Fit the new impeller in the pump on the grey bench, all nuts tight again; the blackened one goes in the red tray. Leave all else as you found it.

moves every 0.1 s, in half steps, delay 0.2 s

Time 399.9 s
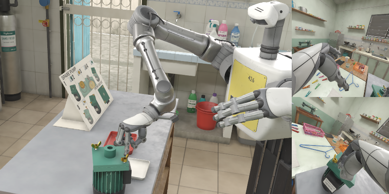C522 R496661510477594475418467453000t522547587i519552635m506547580r489543572e504563593 L555583432433562541569533564104t509510633i525388635m507387635r489387631e636640410

R474498464
R456498484i499503501e500502496
R454498510
R464498534
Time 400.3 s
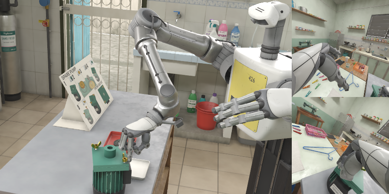C522 R495661502477594476418468453000t522547587i519551634m506547580r489543572e504564588 L555583431433562541569532564104t509510633i525388635m507387635r489387631e636639410

R482498550
R506498552
R530500540
R546500518
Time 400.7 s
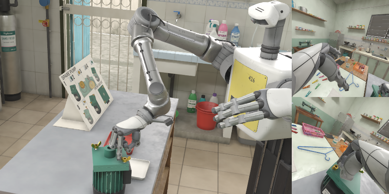C522 R488661508477594475418468453000t522547587i518555636m506547580r489543572e503563596 L555583431433562541569532564104t509510633i525388635m507387635r489387631e636639410

R548500494
R540500470i500497499
R520500456i500496499
R494498452i500497499e508504460
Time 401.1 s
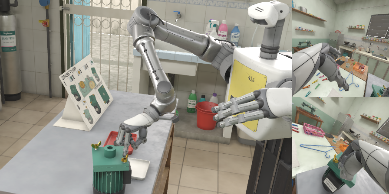C522 R496661510477594475418467453000t522547587i518556636m506547580r489543572e503564593 L555583432433562541569532564104t509510633i525388635m507387635r489387631e636640410

R472498466i500497499e504504480
R456498490e498502504
R456498516i499502501
R468498538
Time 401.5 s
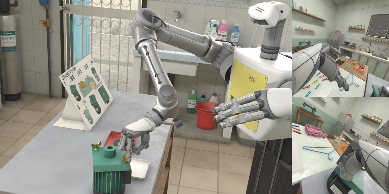C522 R494661502477594476418468453000t522547587i519548633m506547580r489543572e504564589 L555583431433562541569532564104t509510633i525388635m507387635r489387631e636639410

R484498544i499504501
R502498538i499503501
R510500524i499503501
hold
